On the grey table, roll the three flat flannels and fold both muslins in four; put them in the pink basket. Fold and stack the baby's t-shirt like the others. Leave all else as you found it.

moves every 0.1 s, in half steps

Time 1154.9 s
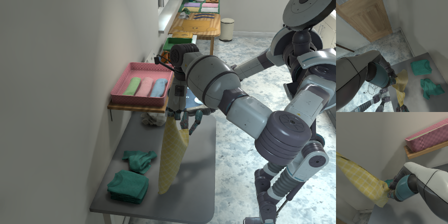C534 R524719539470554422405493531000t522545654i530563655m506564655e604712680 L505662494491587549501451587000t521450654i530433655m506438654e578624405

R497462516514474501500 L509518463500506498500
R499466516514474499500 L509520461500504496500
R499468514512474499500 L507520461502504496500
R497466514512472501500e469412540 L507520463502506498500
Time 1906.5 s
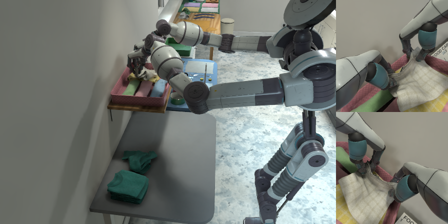C534 R457685671487599490402486488000t523552651i531571655m506571654e596667702 L453683642491599513591514461000t523455654i532435656m505435655e532663524

R516474501500500502500 L514474497500500504500
R516474503500500504500 L514472497
R516474503 L514472497502500502500
R518472503498500502500 L516470497502500502500
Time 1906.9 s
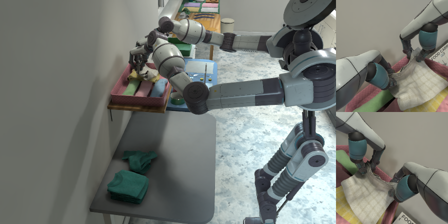C534 R460680671485598490402484488000t523552651i531571655m506571654e599666704 L456678642489598514591516461000t523455654i532435656m505435655e532662522

R518472501498500502500e515486515 L516472497500500502500
R518474501500500502500 L516472497500500502500
R520474501500500504500 L518472497500500502500e495488488
R520474499 L518472495500500504500e495486486
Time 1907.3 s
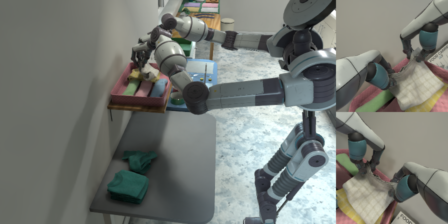C534 R464674671482598489403481488000t523552651i531571655m506571654e602664707 L460673641487598515591518462000t523455654i532435656m505435655e531661520

R522474498 L520472495
R522474498500500502500 L522474494500500502500
R522474498 L520474495500500502500
R522474498500500502500 L520474495500500502500
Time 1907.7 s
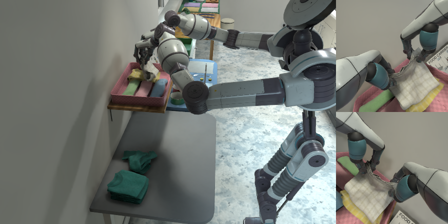C534 R468670670481598489403480488000t523552651i531571655m506571654e605663709 L464668640485598515590520462000t523455654i532435656m505435655e531659518

R522474500498500502500 L520474495502500502500
R522474498498500504500 L520474495
R522474498 L520474495500500502500
R522474498500500502500 L520472497
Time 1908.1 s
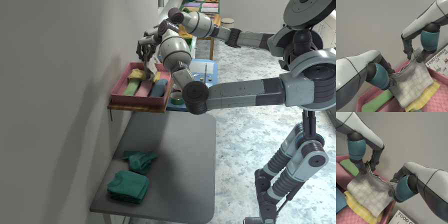C534 R472664670479597489403478488000t523552651i531571655m506571654e609662711 L468663640484597516590522462000t523455654i532435656m505435655e530659517

R522474498500500502500 L520474497500500502500
R520476499 L520474497500500502500
R522474498500500502500 L520474495500500504500
R522474498500500502500 L520472497
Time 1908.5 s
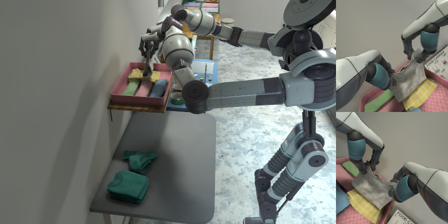C534 R476659669477597489404476488000t523552651i531571655m506571654e612660713 L472658639481597517589524462000t523455654i532435656m505435655e530657516

R522474498498500504500 L520474497500500502500e497486492
R522476498 L522476496500500502500e497486492
R524478498500498502500 L524478496500500502500e497490492
R528480498 L526482496
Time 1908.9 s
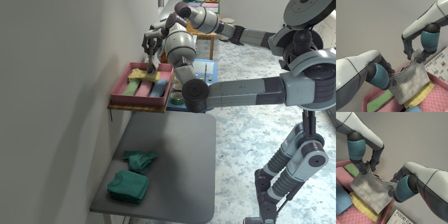C534 R481655668475596489404474488000t523552651i531571655m506571654e615659715 L477653639480596518589525462000t523455654i532435656m505435655e530655515

R530484498500500502500 L528482494500500502500
R532484496 L530484494
R532486496 L532486496
R534486496 L532488496500500500500
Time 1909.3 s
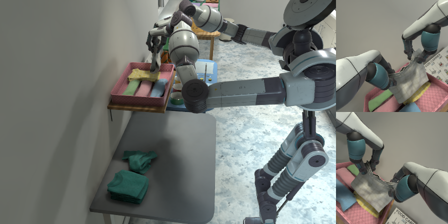C534 R487652668474596489404473488000t523552651i531571655m506571654e620658717 L483650638479596518589526463000t523455654i532435656m505435655e529655514

R532488496 L530488496
R532488498500500502500 L530488496
R530486498 L530488496500500500500
R522490498 L520492497
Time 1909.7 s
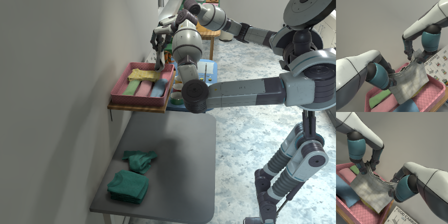C534 R493649667473596489405472488000t523552651i531571655m506571654e625656719 L489648637478596518589527463000t523455654i532435656m505435655e529655513

L508496497
hold
hold
hold
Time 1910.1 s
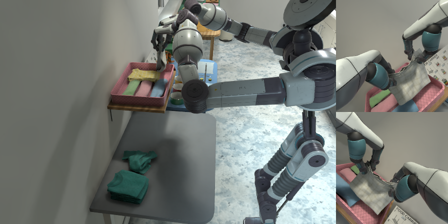C534 R493649667473596489405472488000t523552651i531571655m506571654e626656720 L489648637479596518589527463000t523455654i532435656m505435655e529655513

hold
hold
hold
hold
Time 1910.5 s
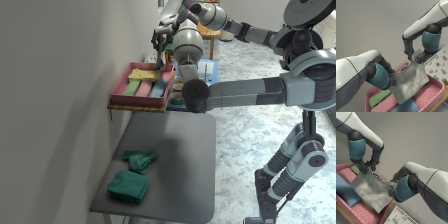C534 R493649667473596489405472488000t523552651i531571655m506571654e626656720 L489647637479596518589527463000t523455654i532435656m505435655e529655513

hold
hold
hold
hold
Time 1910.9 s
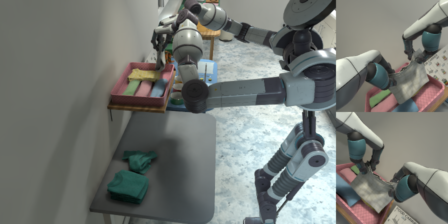C534 R493649667473596489405472488000t523552651i531571655m506571654e626656720 L489647637479596518589527463000t523455654i532435656m505435655e529655513

hold
hold
hold
hold
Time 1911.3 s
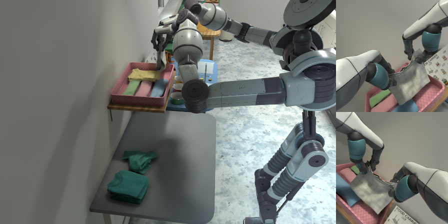C534 R493649667473596489405472488000t523552651i531571655m506571654e626656720 L489647637479596518589527463000t523455654i532435656m505435655e529655513

hold
hold
hold
hold
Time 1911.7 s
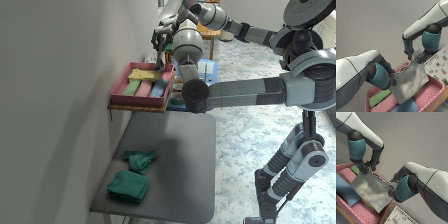C534 R493649667473596489405472488000t523552651i531571655m506571654e626656720 L489647637479596518589527463000t523455654i532435656m505435655e529655513

hold
hold
hold
hold
